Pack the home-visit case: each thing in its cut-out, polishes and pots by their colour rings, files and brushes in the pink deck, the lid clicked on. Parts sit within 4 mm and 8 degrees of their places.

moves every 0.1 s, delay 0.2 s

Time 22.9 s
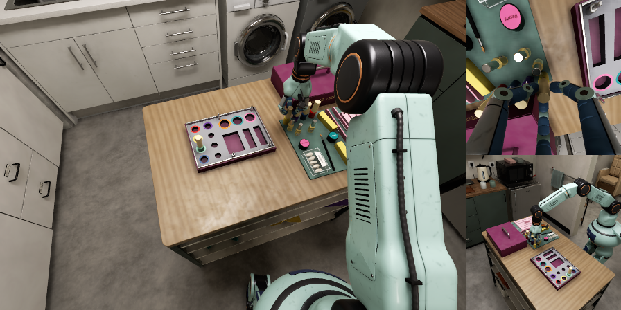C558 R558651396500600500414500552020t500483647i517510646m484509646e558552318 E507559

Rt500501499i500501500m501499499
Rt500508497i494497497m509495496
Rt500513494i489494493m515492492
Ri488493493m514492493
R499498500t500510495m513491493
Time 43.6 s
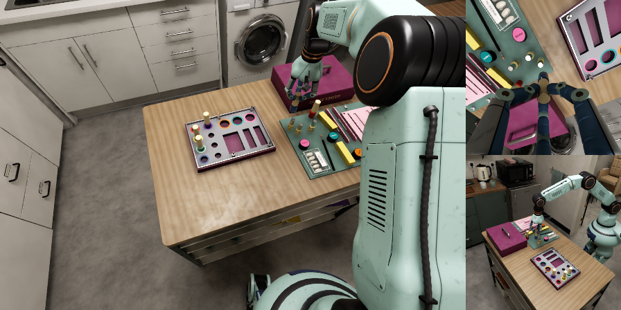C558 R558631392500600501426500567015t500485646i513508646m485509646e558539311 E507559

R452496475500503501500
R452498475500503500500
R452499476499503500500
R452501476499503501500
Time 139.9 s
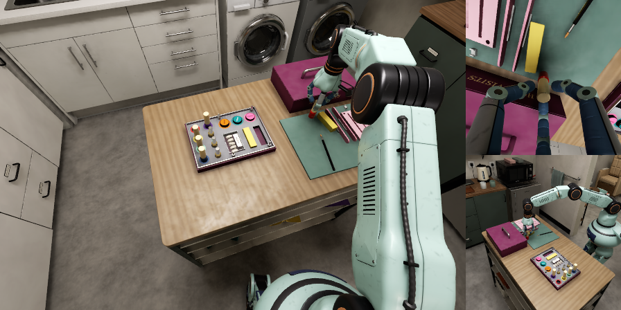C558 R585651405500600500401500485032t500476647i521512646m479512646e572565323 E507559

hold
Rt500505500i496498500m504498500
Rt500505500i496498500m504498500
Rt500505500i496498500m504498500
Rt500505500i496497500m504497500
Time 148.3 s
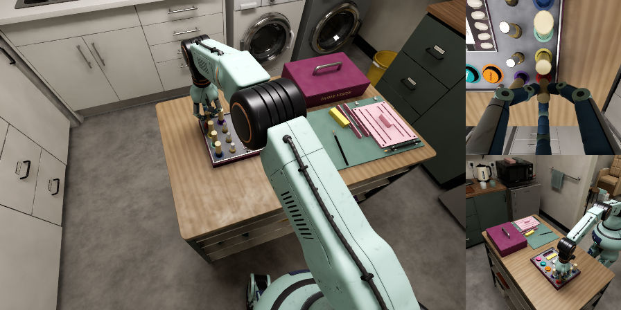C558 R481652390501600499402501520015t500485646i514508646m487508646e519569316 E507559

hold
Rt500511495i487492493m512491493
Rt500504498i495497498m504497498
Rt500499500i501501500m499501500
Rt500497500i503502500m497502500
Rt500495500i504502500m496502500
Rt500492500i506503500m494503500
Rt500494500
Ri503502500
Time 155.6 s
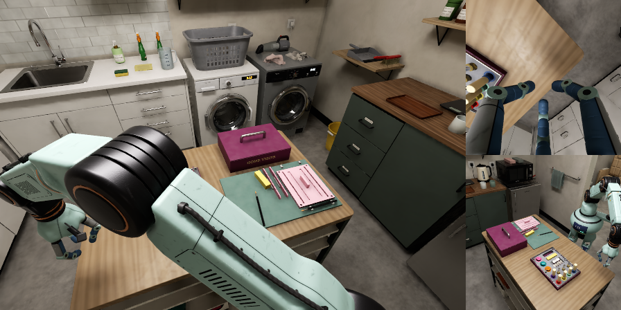C541 R402642324501600500414501450031t500477646i521512646m480512647e476545296 E466541

R540500512500502500500t500504498i494497497m507496497
R547500513500502500500t500501500i498499500m501499500
R550500515500503500500
R551501516500504499500
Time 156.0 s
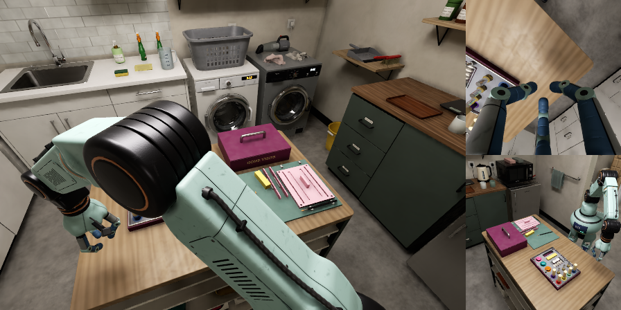C541 R418642329500600500412500452021t500481646i516509646m485509645e485535298 E466541

R550501515500505499500
R551502515500505499500
R550502515500505499500
R550502515500505500500
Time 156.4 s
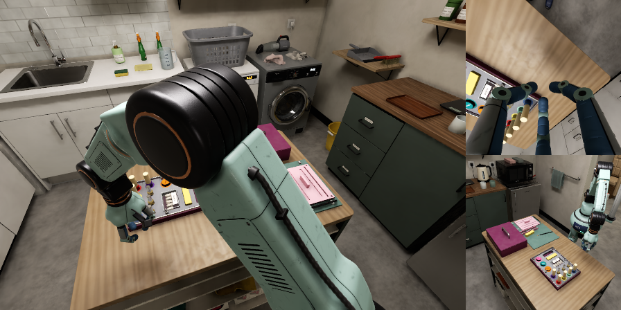C541 R441643336500600500409500458023t500480647i517510647m484509647e498527300 E466541

R550502515500506500500
R551503515500506499500
R551504515500506499500
R551504516500506499500
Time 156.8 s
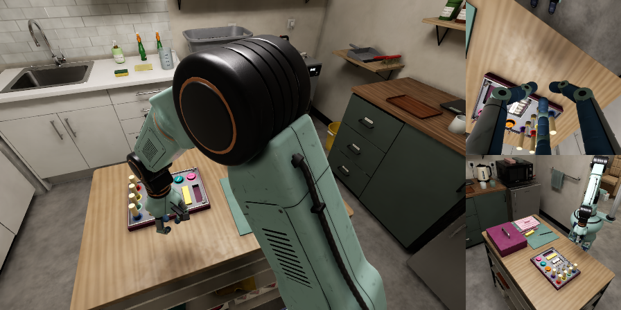C541 R463644343500600500406499466023t500480647i517510647m483509647e509521301 E466541

R550504516500505499500
R551506515500505499500
R550506515501506499500
R550507515501506499500
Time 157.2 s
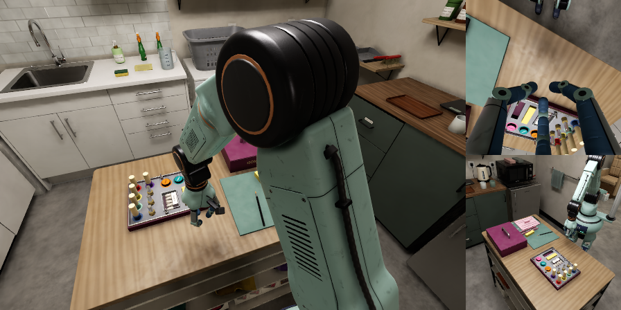C541 R486646350499600499403499474023t500480647i517510647m483509647e519519304 E466541

R551508515500505499500
R550509515500505499500
R549511515501504499500
R549515514501504499500
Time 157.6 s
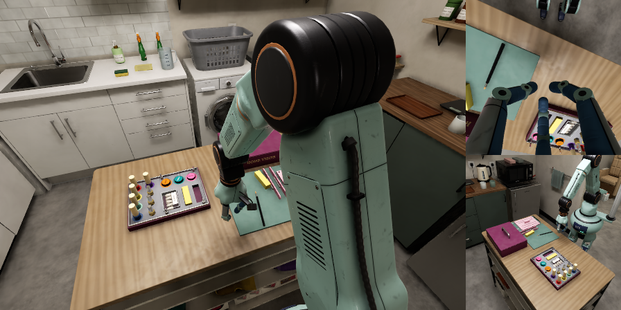C541 R508650357499600499402499482023t500480647i517510647m483509647e526518308 E466541

R546518513500504499500
R536520511
R524520508
R512515505
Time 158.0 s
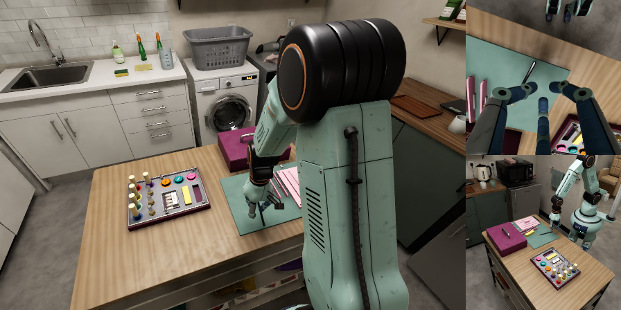C541 R527657362499600499401499487023t500480647i517510647m483509647e533522316 E466541

R504510502
hold
hold
hold
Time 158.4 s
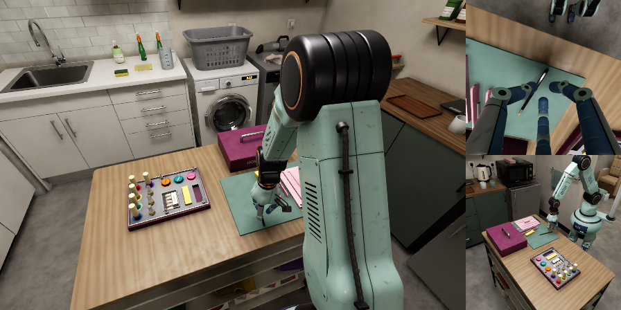C541 R530662364500600500401500487023t500480647i517510647m483509647e534525320 E466541

hold
hold
R501507500
R501514500
R500520500500501501500
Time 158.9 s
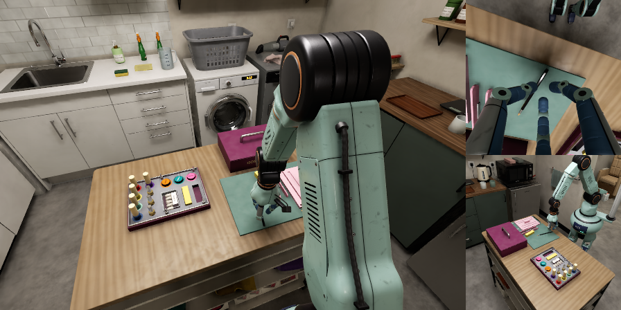C541 R530662364500600500401500487023t500480647i517510647m483509647e534525320 E466541

R500523500
R500519500
R500512500
R500506499
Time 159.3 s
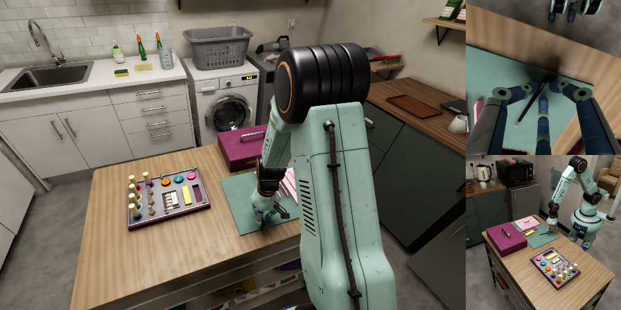C541 R530672364499600499401499488023t500480647i517510647m483509647e533531327 E466541

hold
hold
Rt500505500i496497500m504498500
hold
R500504500500500500500t500505500i495497500m505497500
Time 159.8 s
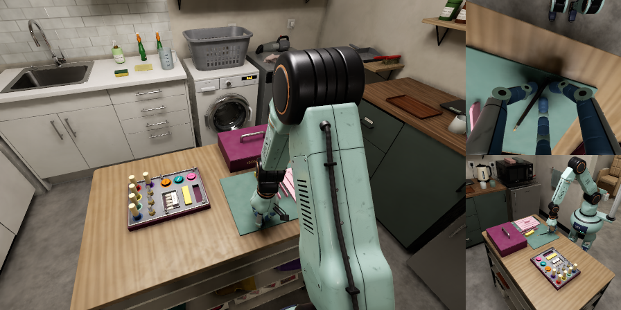C541 R530672364500600500401499487023t500480647i517510647m483510647e533531328 E466541

Rt500506500i495496500m505497500
Rt500506500
Rt500506499i494495499
Rt500506497i494495497m504498498
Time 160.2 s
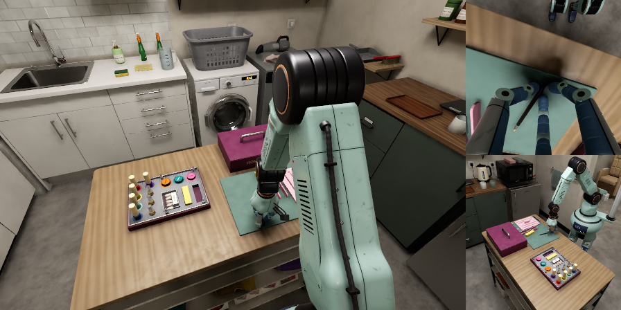C541 R530672364500600500401500487016t500484648i515510648m489507647e533531328 E466541

Rt500508496i490492495m508495496
hold
hold
R500498501
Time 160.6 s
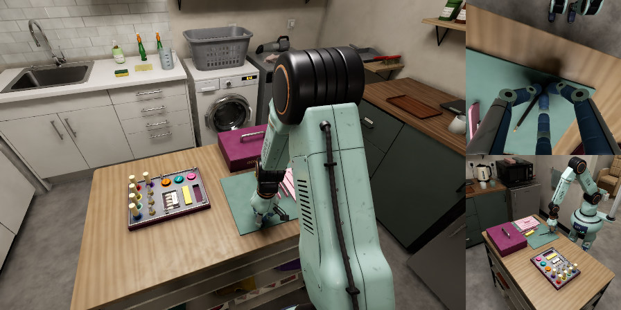C541 R530672364500600499401499487006t500489646i510507646m493506646e533531328 E466541

R501490502
R510483506500499500500i497497498
R525480514500498500500
R537483522500496500500
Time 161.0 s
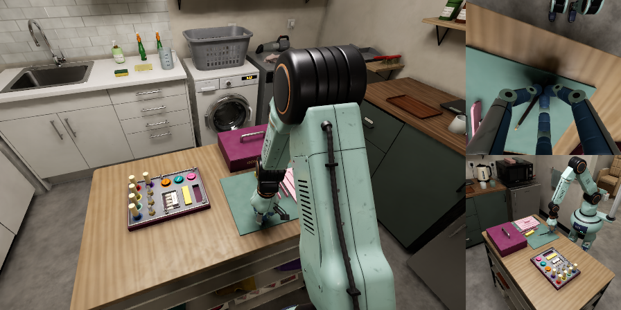C541 R531670364500600500401500487003t500489646i508505645m494505645e534529325 E466541

R544489527500495500500
R547494528500494499500
R548498528500493499500
R548500528500493499500
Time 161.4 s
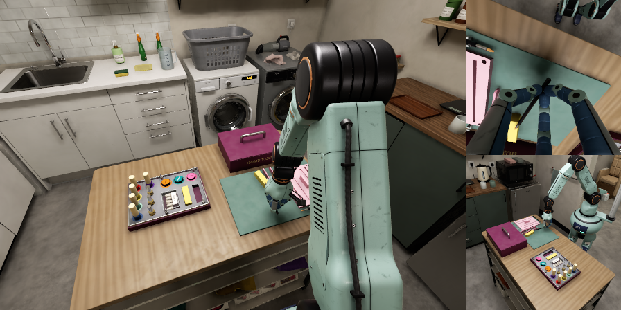C541 R547663374499600500402499481003t500489646i508506645m494505645e544529327 E466541

R546502528501494499500
R542505525501495500500
R534509520500497500500
R522510513500498499500
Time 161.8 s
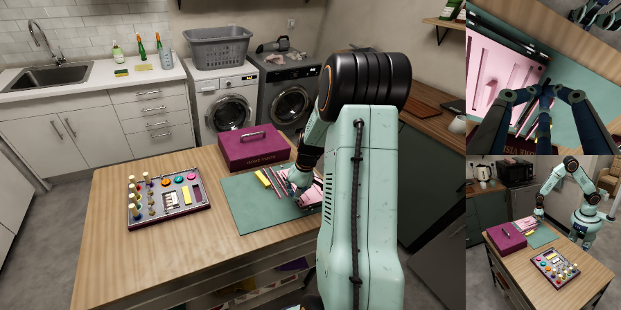C541 R566663385499600500404499472003t500489646i508506645m494505645e553534332 E466541

R509509505
R501506501
hold
hold
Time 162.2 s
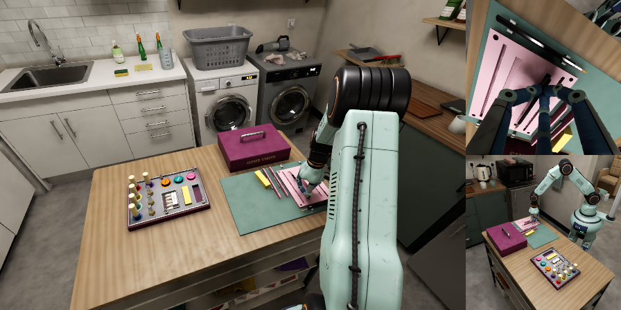C541 R576667391499600499405499469003t500489646i508506645m494505645e558541337 E466541

R500500500
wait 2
R500501500
R500503501
R500503501
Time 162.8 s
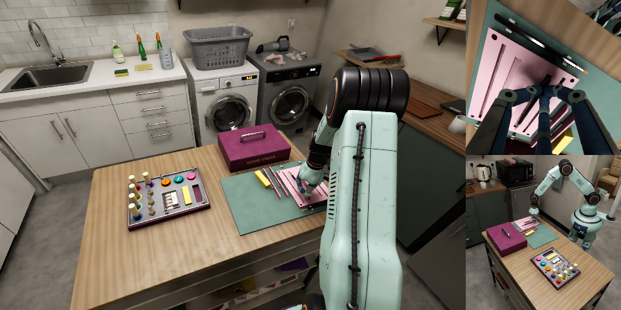C541 R576668391500600500405500469003t500489646i508506645m494505645e558541337 E466541

R500502501
R500502500
R500503500
R500503500
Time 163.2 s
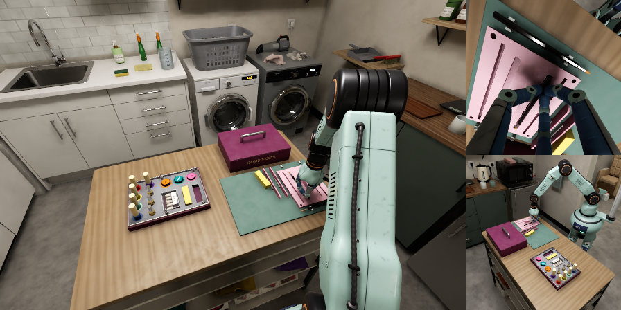C541 R576669392500600500405500469003t500489646i508506645m494505645e558541338 E466541

R500503500
hold
hold
Rt500503499i499498499m502497498
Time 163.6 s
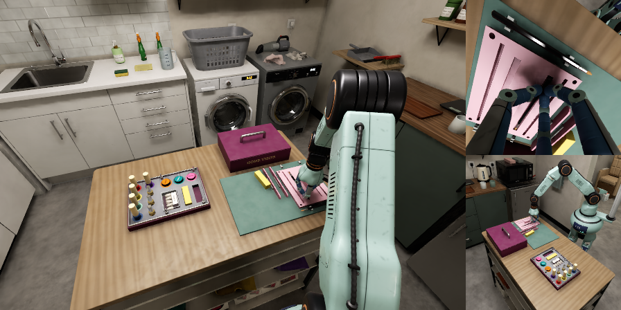C541 R576670392500600500405500469003t500489646i508506645m494505646e559542338 E466541

Rt500494500i507503500m493502500
Rt500484501i516508502m483508501
Rt500481501i518509502m480510502
Rt500481501i514508501m483509501
Rt500486501i511506501m487507501
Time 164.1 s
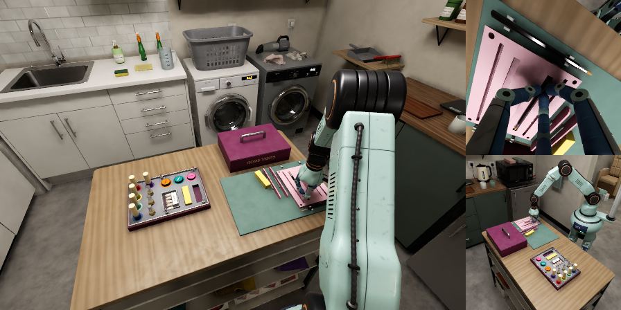C541 R576670392500600500405500469021t500481646i516510646m485509646e559542338 E466541

Rt500491501i508505501m490505501
Ri506504501
Rt500501500i498499500m502499500
Rt500507498i492495498m509495498
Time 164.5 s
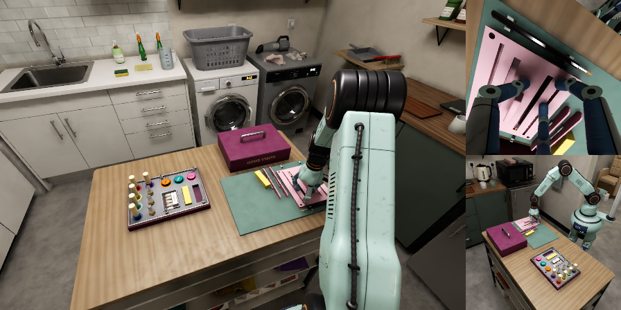C541 R576669392500600500405500469050t500465646i527516646m472516646e559542338 E466541

R499498500t500510497i488493496m513493496
R498490501i490494497
R491483505500499500500t500498502i505503502m495503502
R479479511500498500500
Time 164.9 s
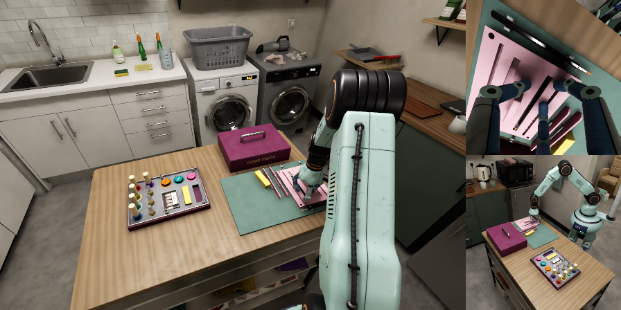C541 R575669392500600500405500469033t500473644i520511644m480512644e558541337 E466541

R467481517500497500500
R459486520500495500500
R456490522500494500500
R455493523500494500500
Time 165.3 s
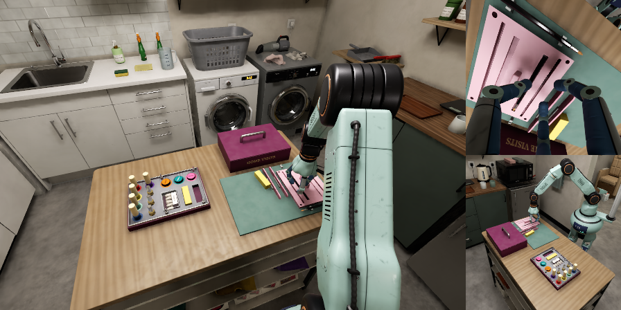C541 R565660397500600500406500465044t500469647i526515646m474515646e551538336 E466541

R456495523500495501500
R456497523500495501500
R460498520501495501500
R468500516501497500500
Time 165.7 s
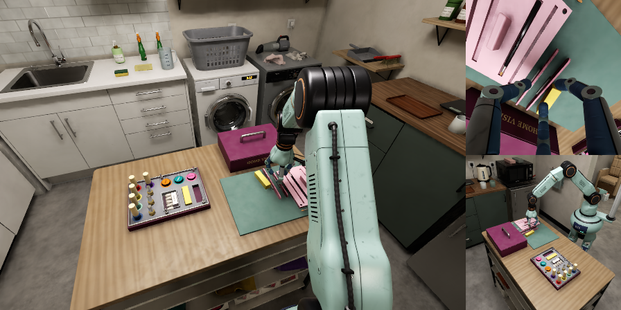C541 R545657407500600499410500457045t500469647i526515646m474515646e541543340 E466541

R478500511
R488500506
R495500503
R499500501500500501500
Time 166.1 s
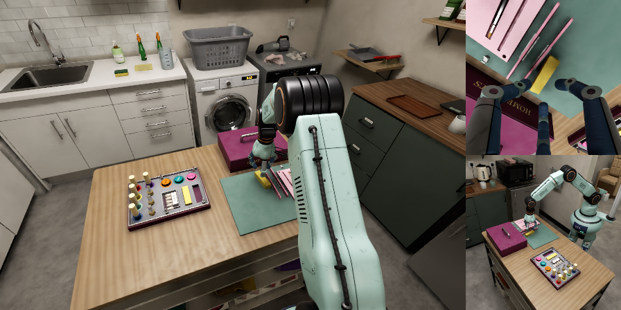C541 R532657413501600500411501454045t500469647i526515646m474515646e536546342 E466541

hold
hold
R500500500
hold
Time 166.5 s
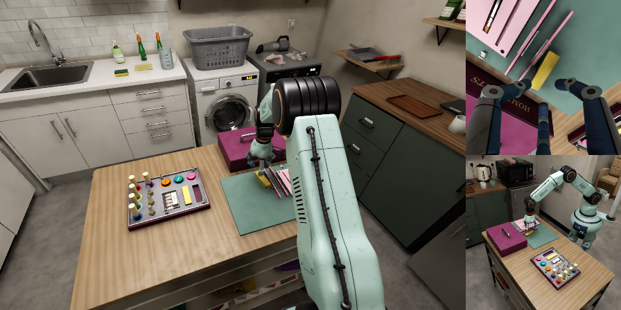C541 R532657414500600500411500454045t500469647i526515646m474515646e536546342 E466541

hold
R500509500
R499518499500499500500
R499522500
R500522500
R500517500
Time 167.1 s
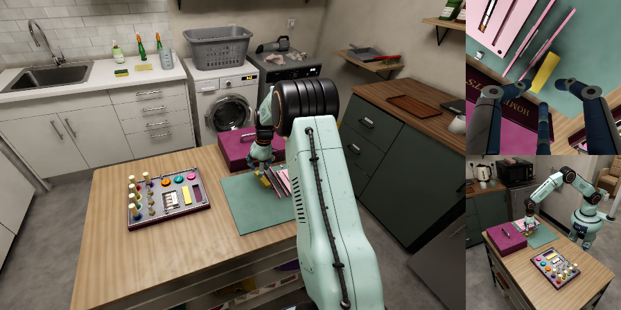C541 R531661414500600500412500453045t500469647i526515646m474515646e536548343 E466541

R500511499
R500505500
hold
hold
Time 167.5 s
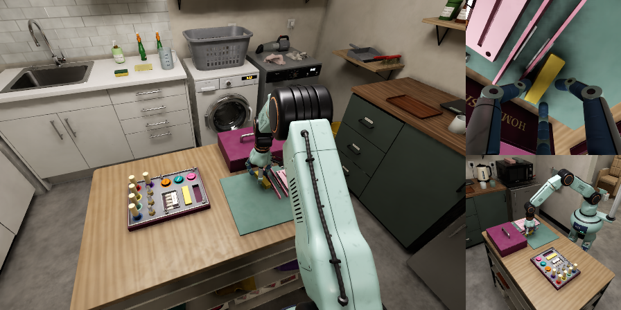C541 R531669414500600500412500453045t500469647i526515646m474515646e535553346 E466541

hold
Rt500504501i497498501m503498501
hold
Rt500505500m503498500
Rt500506500i496498500m504497500
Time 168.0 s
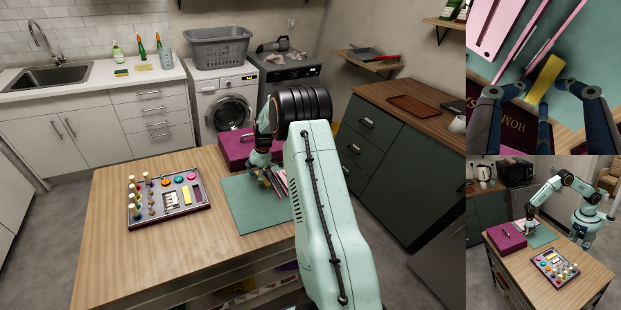C541 R531669414500600500412500453044t500470647i526515647m474515647e535553346 E466541

Rt500507499i496498499m504497499
Ri496498499m505497499
Rt500508498i495496498m505497498
Rt500509497i495495498m505496498
